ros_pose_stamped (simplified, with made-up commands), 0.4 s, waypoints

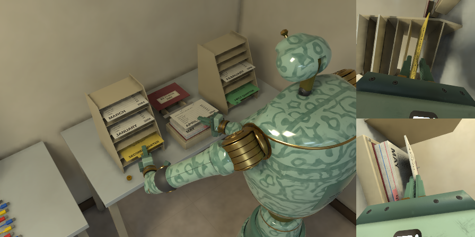R 553 7 910, 93 35 -12, 12 1 99, 3. L 582 324 874, 94 -34 1, 0 -1 -100, 22. Base. Camera -390 722 2041, 62 -38 -69, -57 -82 -6
right_pose: {position: {x: 0.5533, y: 0.0066, z: 0.9104}, orientation: {x: 0.435, y: 0.608, z: 0.552, w: 0.371}}
right_gripper: {position: 0.0034}
left_pose: {position: {x: 0.5823, y: 0.3236, z: 0.8738}, orientation: {x: -0.410, y: 0.574, z: -0.582, w: 0.405}}
left_gripper: {position: 0.0222}
base: {forward: 0.0000, left: 0.0000, turn_left: 0.000}

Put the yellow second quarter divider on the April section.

right_pose: {position: {x: 0.5528, y: 0.0071, z: 0.8968}, orientation: {x: 0.434, y: 0.607, z: 0.552, w: 0.371}}
right_gripper: {position: 0.0002}
left_pose: {position: {x: 0.5826, y: 0.3241, z: 0.8774}, orientation: {x: -0.410, y: 0.574, z: -0.582, w: 0.405}}
left_gripper: {position: 0.0000}
base: {forward: 0.0000, left: -0.0001, turn_left: 0.000}
